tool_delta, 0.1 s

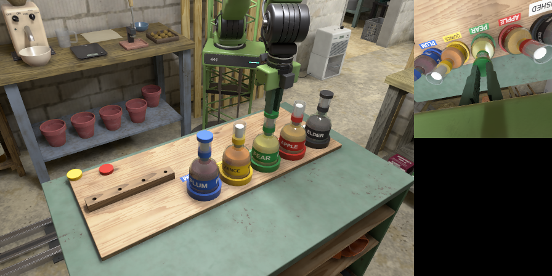R 189 445 762, 0 100 0, 84 0 54, 14. Base. Camera 638, 1 58 82, 100 -2 0

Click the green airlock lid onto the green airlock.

R504491480500501500540 B500500500
